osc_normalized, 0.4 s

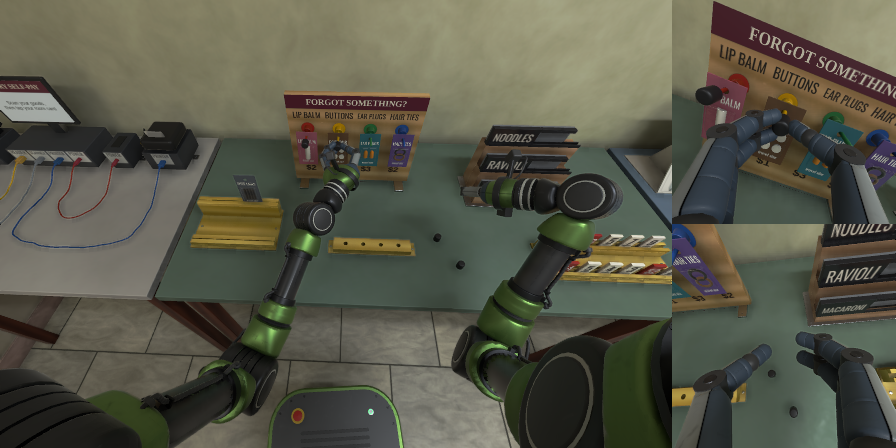R 551 -370 203, 70 -6 -71, -9 -100 0, 26, tips 0 -22 145, 12 21 146, -12 21 146. L 715 -41 212, 100 0 -2, 1 -97 26, 7, tips 0 12 143, 12 -11 146, -12 -13 146. Base. Head -3 54. Camera 107 -5 703, 59 -3 -81, -5 -100 0

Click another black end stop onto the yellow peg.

[0.000, 0.000, 0.000, 0.000, 0.000, 0.000, 0.58, 0.000, 0.000, 0.000, 0.000, 0.000, 0.000, 0.000, 0.000, 0.000, 0.017, -0.004, -0.001, 0.000, 0.000, 0.000, 1.00, 0.000, 0.000, 0.000, 0.000, 0.000, 0.000, 0.000, 0.000, 0.000, 0.000, 0.000, 0.000, 0.000, 0.000]
